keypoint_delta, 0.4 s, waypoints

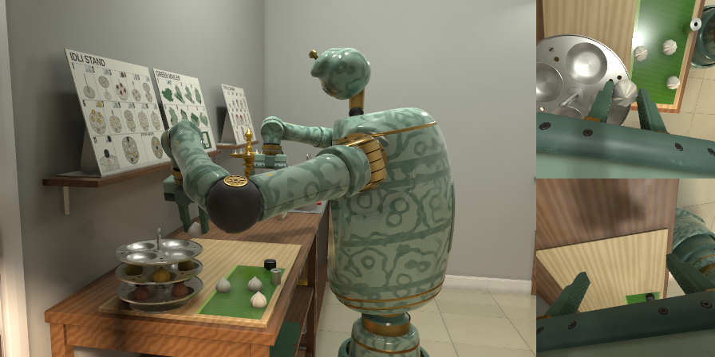R 8 254 1565, -3 99 -17, 99 1 -13, 110. L -165 257 1041, 8 97 25, 95 0 -31, 34. Base. Camera 448, 0 14 99, 100 -1 0

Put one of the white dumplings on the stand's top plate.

L467516466495501501504501498 B500500500
